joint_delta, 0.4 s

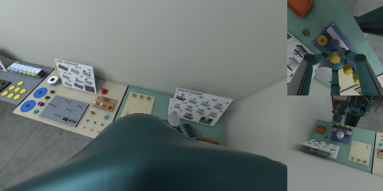R joints 75 -9 137 -12 -89 -166, 132 -275 222, 0 -1 -100, 5 100 -1, 21, tips 0 -19 152, 17 10 151, -16 9 152. Torso joints 833. Base. Camera 95 -8 902, 49 -6 -87, -12 -99 0

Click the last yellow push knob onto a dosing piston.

R498489473499533509484t500525486i471483479m531482478 T499 B500500500
